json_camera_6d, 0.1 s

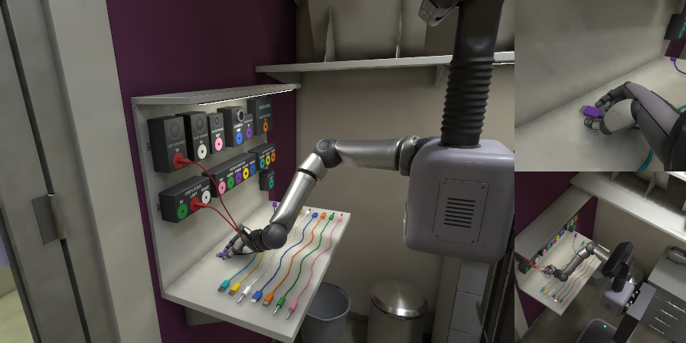R -97 255 962, -74 65 15, -6 -30 95, 14, tips 14 20 105, 13 58 106, 5 37 62, -8 34 55. Base. Camera 534, -4 -95 -30
{"arm": {"position": [-0.097, 0.255, 0.962], "rotation": [-0.670, -0.696, -0.260, -0.064, -0.296, 0.953], "gripper": 0.014, "thumb": [0.014, 0.020, 0.105], "index": [0.013, 0.058, 0.106], "middle": [0.005, 0.037, 0.062], "ring": [-0.008, 0.034, 0.055]}, "base": [0.000, 0.000, 0.000]}

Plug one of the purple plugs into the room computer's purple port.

{"arm": {"position": [-0.097, 0.257, 0.962], "rotation": [-0.672, -0.693, -0.260, -0.063, -0.296, 0.953], "gripper": 0.006, "thumb": [0.013, 0.026, 0.105], "index": [0.013, 0.053, 0.106], "middle": [0.005, 0.037, 0.062], "ring": [-0.008, 0.034, 0.056]}, "base": [0.000, 0.000, 0.000]}
